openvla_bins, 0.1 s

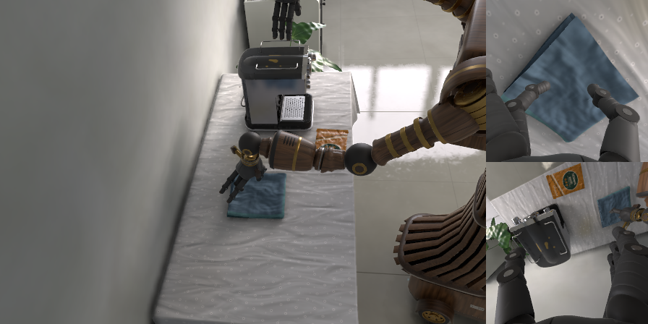R 152 -448 1489, 12 69 71, -42 69 -59, 126, tips 0 -75 145, 23 74 147, 0 74 147, -23 74 147. L 23 76 1655, 0 57 82, 82 -47 33, 57, tips 0 41 145, 23 -103 129, 0 -33 146, -23 -103 129. Camera 1290, -12 -69 -71

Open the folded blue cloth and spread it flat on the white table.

128 128 128 128 128 128 255 128 128 128 128 128 128 128 128 128 128 128 128 125 126 130 128 116 120 87 128 124 128 128 128 128 128 128 128 128 128 128
